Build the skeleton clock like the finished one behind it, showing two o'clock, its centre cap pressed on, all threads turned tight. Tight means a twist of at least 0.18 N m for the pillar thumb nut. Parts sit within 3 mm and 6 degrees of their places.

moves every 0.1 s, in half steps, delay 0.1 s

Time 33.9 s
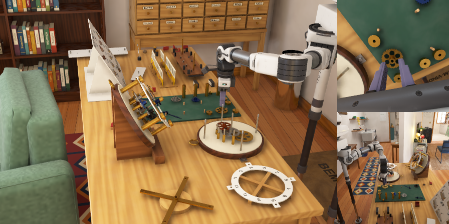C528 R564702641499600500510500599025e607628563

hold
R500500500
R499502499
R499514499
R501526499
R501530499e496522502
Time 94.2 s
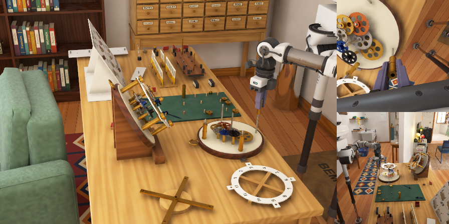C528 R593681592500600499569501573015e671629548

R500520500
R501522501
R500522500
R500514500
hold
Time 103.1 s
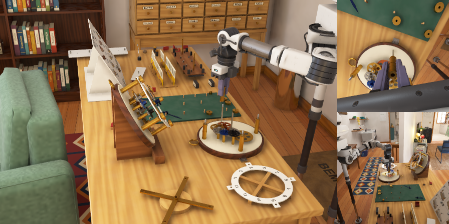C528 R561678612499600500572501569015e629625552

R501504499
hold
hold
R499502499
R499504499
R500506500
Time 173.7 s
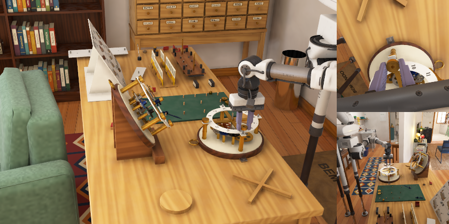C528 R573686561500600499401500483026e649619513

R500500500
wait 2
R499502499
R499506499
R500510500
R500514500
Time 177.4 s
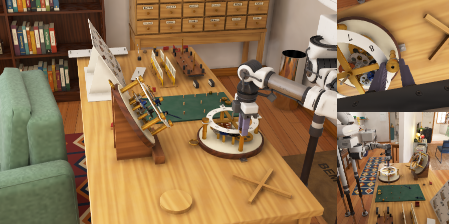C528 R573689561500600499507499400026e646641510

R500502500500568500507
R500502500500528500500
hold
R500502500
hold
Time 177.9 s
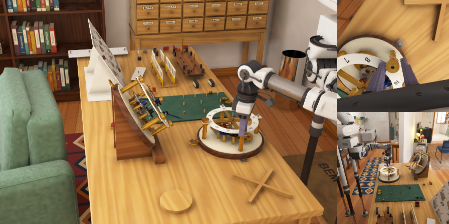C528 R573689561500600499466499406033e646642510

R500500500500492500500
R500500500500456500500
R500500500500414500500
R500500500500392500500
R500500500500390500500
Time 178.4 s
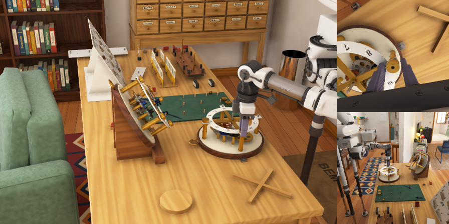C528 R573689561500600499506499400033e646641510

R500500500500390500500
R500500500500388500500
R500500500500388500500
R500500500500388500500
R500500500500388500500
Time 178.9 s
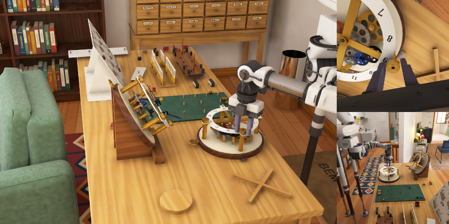C528 R573689561500600499586499450033e647636510

R500500500500388500500
R500500500500390500500
R500500500500390500500e504482501
R500498500499388501500
R500500500499388501500
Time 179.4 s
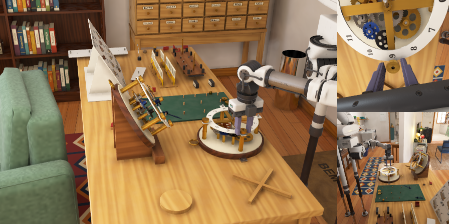C528 R573689561501600500589500545033e648630511

R500500500500388500500
R500500500500390500500
R500500500500390500500e503482503
R500500500500388500500
R500500500500388500500
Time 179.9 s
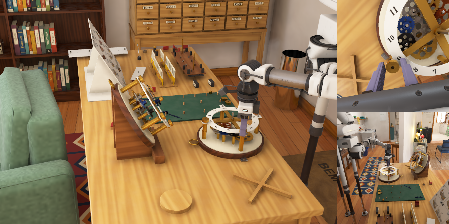C528 R573689561500600500512500599033e648624512

R500500500500388500500
R500500500500388500500
R500500500499390501500
R500498500499390501500
R500500500500388500500e500476508
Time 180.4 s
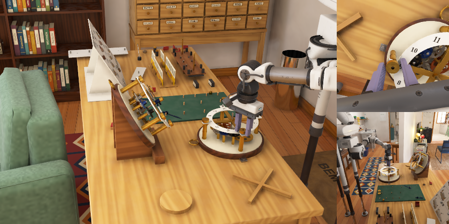C528 R573689561500600499424500564033e648617514

R500500500500388500500e500508497
R500500500500396500500e498516496
R500500500500432500500
hold
hold
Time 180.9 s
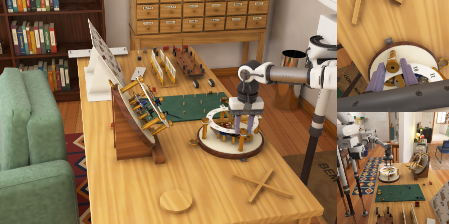C528 R573689561500600499401500490033e648615514

R500500500500500500467
hold
hold
hold
hold
hold
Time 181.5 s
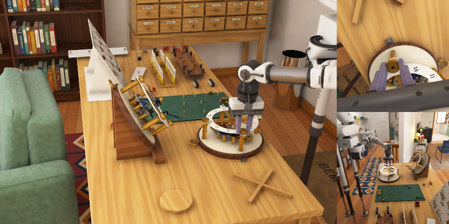C528 R573689561500600499401500490024e649615514

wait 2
R500500500500544500500
R500500500500588500500
R500500500500610500500
R500500500500612500500
R500500500500612500500
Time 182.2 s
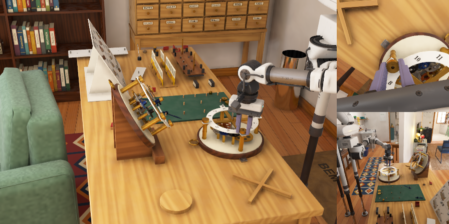C528 R573689561500600499412500547024e649619513

R500500500501612499500
R500500500501612499500e496532493
R500500500500610500500
R500500500500610500500
R500500500500612500500
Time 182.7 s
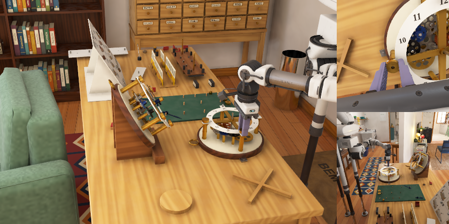C528 R573689561500600499490501600024e648626512

R500500500500612500500
R500500500501612499500
R500500500501610499500
R500500500500610500500e497526497
R500500500500612500500
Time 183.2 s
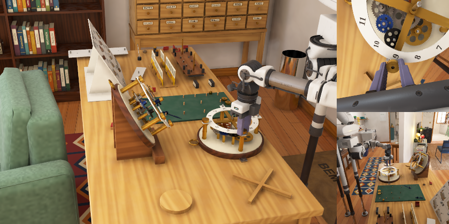C528 R573689561500600499578500563024e648631511

R499500501501612499500
R500500500501612499500
R500500500501612499500
R500500500500610500500
R500500500500610500500
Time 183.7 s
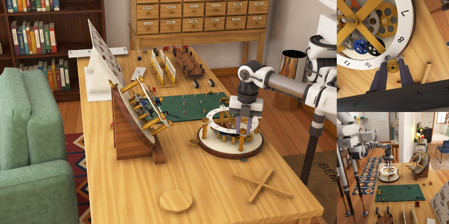C528 R573689561500600499595500469024e647637510

R500500500500612500500
R499498501500612500500e496522499
R499498501500612500500
R500498500500610500500
R500498500501610499500
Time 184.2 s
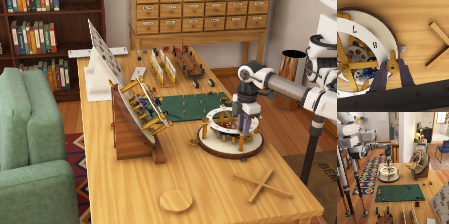C528 R573689561500600499526499404024e647642510

R500498500501604499510
R500498500500568500509
R499498501500528500500
hold
R500500500500492500500
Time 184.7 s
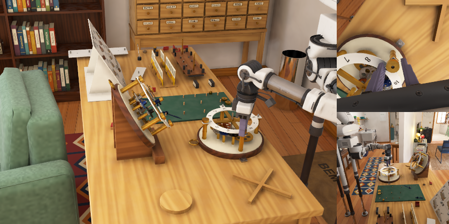C528 R573689561500600499467500405033e646643510

R500502500500456500500
R500500500500416500500
R500500500500394500500
R501500499500390500500e501492501
R501500501500390500500
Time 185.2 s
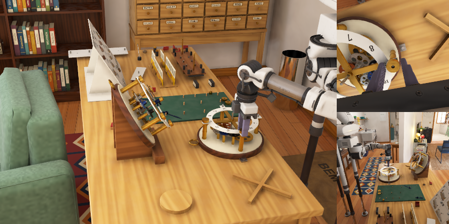C528 R573689561500600499526499403033e646641510

R500500500500390500500
R500500500500388500500
R500500500500388500500
R500500500500390500500
R500500500500390500500
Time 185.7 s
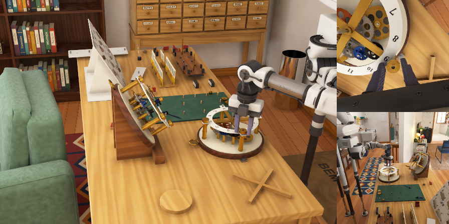C528 R573689561500600500595500468033e647638510

R501500499500388500500
R500500500500388500500
R500500500500390500500e500486503
R500500500500390500500
R500500500500390500500
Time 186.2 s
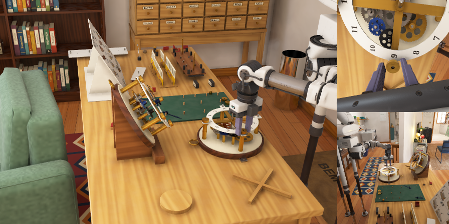C528 R573689561500600500579500561033e647633511

R500498500500388500500
R500500500500388500500
R500500500500390500500e503480503
R500500500499390499500
R500500500499390499500
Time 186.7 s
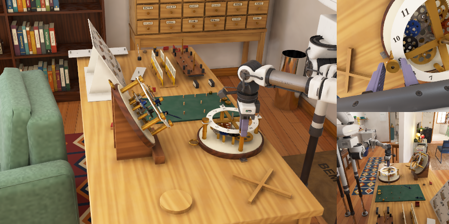C528 R573689561500600500493500600033e648627511

R500500500499390501500
R500500500499390501500e504480504
R500500500500388500500
R500500500500388500500
R500498500500390500500
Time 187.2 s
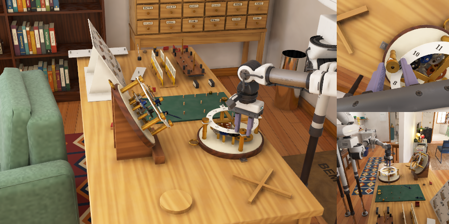C528 R573689561500600500413501549033e648621513

R500500500500390500500
R499500499500390500500e500472508
R500500500500396500500
R500500500500432500500
hold
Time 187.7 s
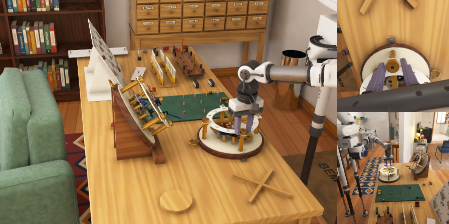C528 R573689561500600500409500459033e648613515

R500500500500496500500
R500500500500500500467
hold
hold
hold
hold
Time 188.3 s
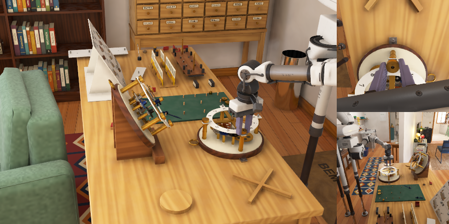C528 R573689561500600500411500454024e648612515

hold
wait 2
R500500500500544500500
R500500500500588500500
R500500500500610500500
R500500500500610500500e500536489
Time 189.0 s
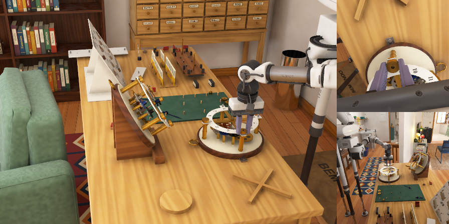C528 R573689561500600500400500492024e648614515

R500500500500610500500
R500500500500610500500
R500500500500610500500
R500500500500610500500
R500500500500612500500
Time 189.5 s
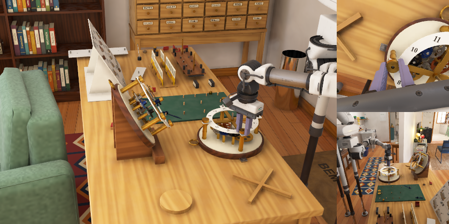C528 R573689561500600499437501578024e648622512

R500500500501612499500
R500500500501610499500
R500500500501610499500
R500500500500610500500e500530494
R500500500500610500500
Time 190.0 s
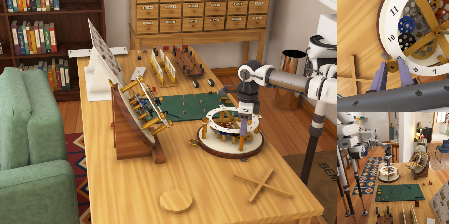C528 R573689561500600499530501595024e648628511

R500500500501610499500
R500500500501612499500
R500500500501612499500
R500500500501610499500
R500500500501610499500
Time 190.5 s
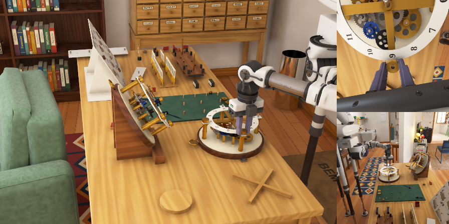C528 R573689561500600499596500527024e648634511

R500500500501610499500
R500498500501610499500
R500498500501610499500
R500498500500612500500
R500498500500612500500
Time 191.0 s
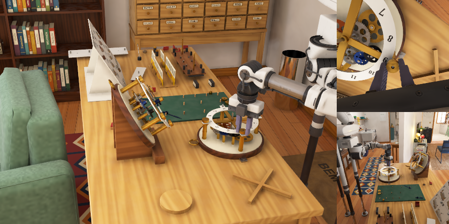C528 R573689561500600500577500436024e647639510

R500498500500610500500
R500498500500610500500e494520500
R500498500500610500500
R500498500500604500510
R500498500500568500509
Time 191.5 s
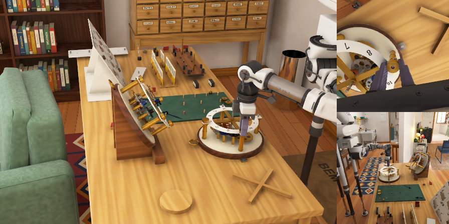C528 R573689561500600499489499401024e646643510

hold
hold
hold
hold
R499502501500492500500
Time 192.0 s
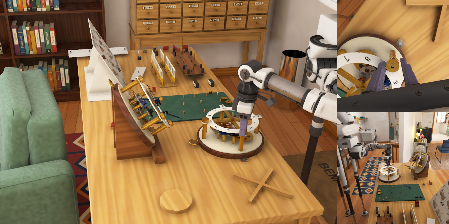C528 R573689561500600499469499405033e646644510

R500500500500454500500
R500500500500412500500
R500500500500388500500
R500500500500382500500
R500500500500382500500
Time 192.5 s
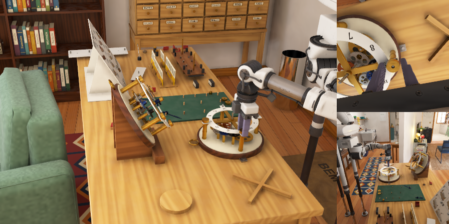C528 R573689561500600499530499405033e646642510

R500500500500382500500e499490501
R500500500500382500500
R500500500500382500500
R501500499500382500500
R500500500500382500500
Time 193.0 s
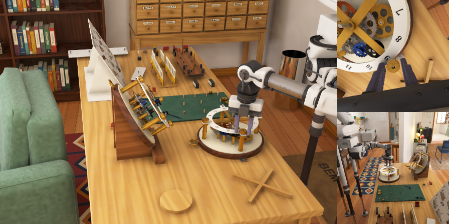C528 R573689561500600499598499479033e647638510

R500500500500382500500
R500500500500382500500
R500500500500382500500
R500500500500382500500e504482501
R500500500499382501500
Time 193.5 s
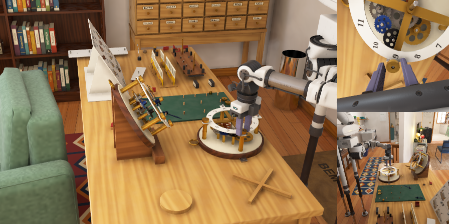C528 R573689561501600500567500574033e647632511

R500500500499384501500
R500498500500384500500
R500500500500382500500e503480503
R500500500500382500500
R500500500500382500500
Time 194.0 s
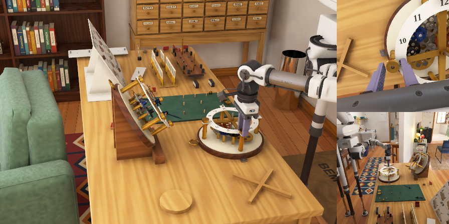C528 R573689561500600500470501595033e648626512

R500498500500382500500
R500500500500382500500
R500500500500382500500e499476507
R500500500500382500500
R500500500500382500500
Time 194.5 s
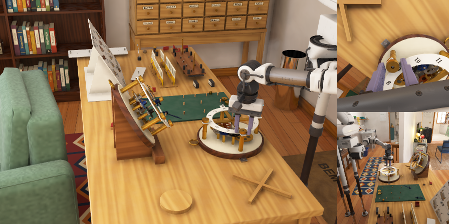C528 R573689561500600500402500521033e648619513

R500500500499390499500
R500500500500428500500
hold
R500500500500496500500
R500500500500500500467
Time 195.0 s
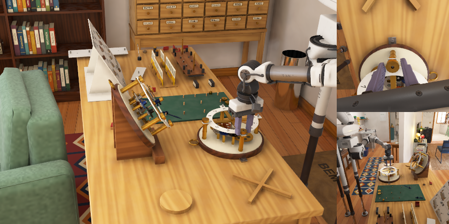C528 R573689561500600500409500459033e648613515

hold
hold
hold
hold
hold
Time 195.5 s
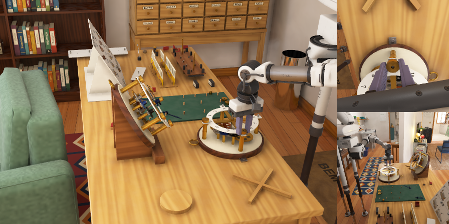C528 R573689561500600500409500459024e649613515

hold
hold
R500500500500544500500
R500500500500588500500e500526492
R500500500500608500500
R500500500500608500500
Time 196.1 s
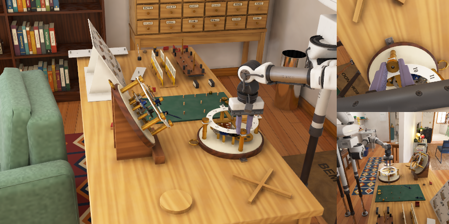C528 R573689561500600500400500497024e649616514

R500500500500610500500e496532493
R500500500500610500500
R500500500500610500500
R500500500500610500500
R500500500500610500500
